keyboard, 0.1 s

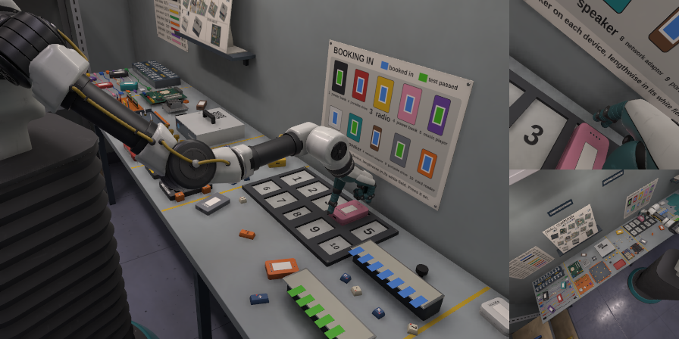R 248 590 879, 0 100 0, 86 0 51, 96, tips 16 -12 123, 24 106 124, 7 107 126, -10 40 66, -22 39 60. Base. Camera 634, 0 49 87, 100 -1 0

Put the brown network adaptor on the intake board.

> a9 r16 w6 q1
